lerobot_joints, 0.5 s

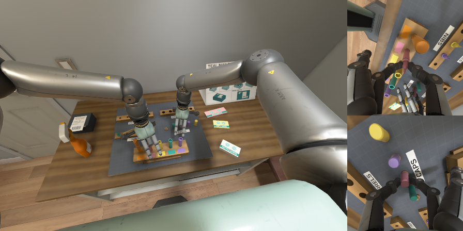R joints 95 18 -127 79 -56 13 -7, 578 -143 63, -4 2 -100, -94 34 4, 13, tips 0 -17 144, 23 96 134, 0 13 146, -23 96 135. L joints 104 19 -114 112 -66 9 22, 434 59 157, -6 -1 -100, 93 35 -6, 6, tips 0 13 144, 23 -79 145, 0 -11 146, -23 -87 141. Torso joints 840. Base. Camera 131 -14 712, 62 -11 -78, -17 -98 0
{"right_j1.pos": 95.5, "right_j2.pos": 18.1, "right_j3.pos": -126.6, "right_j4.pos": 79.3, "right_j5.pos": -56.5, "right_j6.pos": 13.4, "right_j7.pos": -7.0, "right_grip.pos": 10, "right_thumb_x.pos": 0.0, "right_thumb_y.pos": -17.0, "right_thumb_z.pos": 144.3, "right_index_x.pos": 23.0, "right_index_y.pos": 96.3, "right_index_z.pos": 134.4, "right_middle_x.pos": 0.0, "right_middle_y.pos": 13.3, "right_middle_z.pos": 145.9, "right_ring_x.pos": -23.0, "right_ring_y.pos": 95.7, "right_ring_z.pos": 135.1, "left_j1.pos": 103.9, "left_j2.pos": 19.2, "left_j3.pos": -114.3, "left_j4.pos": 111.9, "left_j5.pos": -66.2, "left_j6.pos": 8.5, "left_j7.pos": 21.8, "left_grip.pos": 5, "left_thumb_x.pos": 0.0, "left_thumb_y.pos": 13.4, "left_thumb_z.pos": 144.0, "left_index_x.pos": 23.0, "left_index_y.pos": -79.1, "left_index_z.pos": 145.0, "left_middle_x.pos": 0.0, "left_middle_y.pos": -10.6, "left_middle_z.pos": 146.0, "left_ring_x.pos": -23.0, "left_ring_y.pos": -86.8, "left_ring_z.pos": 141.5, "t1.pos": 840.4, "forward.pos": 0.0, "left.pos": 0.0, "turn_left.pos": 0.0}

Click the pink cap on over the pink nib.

{"right_j1.pos": 95.4, "right_j2.pos": 17.9, "right_j3.pos": -126.6, "right_j4.pos": 78.6, "right_j5.pos": -56.5, "right_j6.pos": 13.8, "right_j7.pos": -7.3, "right_grip.pos": 0, "right_thumb_x.pos": 0.0, "right_thumb_y.pos": -3.7, "right_thumb_z.pos": 139.2, "right_index_x.pos": 23.0, "right_index_y.pos": 83.7, "right_index_z.pos": 142.8, "right_middle_x.pos": 0.0, "right_middle_y.pos": -7.7, "right_middle_z.pos": 135.9, "right_ring_x.pos": -23.0, "right_ring_y.pos": 85.1, "right_ring_z.pos": 142.4, "left_j1.pos": 102.2, "left_j2.pos": 18.8, "left_j3.pos": -115.3, "left_j4.pos": 110.7, "left_j5.pos": -65.3, "left_j6.pos": 7.2, "left_j7.pos": 20.9, "left_grip.pos": 0, "left_thumb_x.pos": 0.0, "left_thumb_y.pos": -0.1, "left_thumb_z.pos": 138.1, "left_index_x.pos": 23.0, "left_index_y.pos": -78.7, "left_index_z.pos": 145.1, "left_middle_x.pos": 0.0, "left_middle_y.pos": 10.8, "left_middle_z.pos": 135.6, "left_ring_x.pos": -23.0, "left_ring_y.pos": -88.9, "left_ring_z.pos": 140.0, "t1.pos": 839.7, "forward.pos": -0.1, "left.pos": 0.2, "turn_left.pos": 0.0}
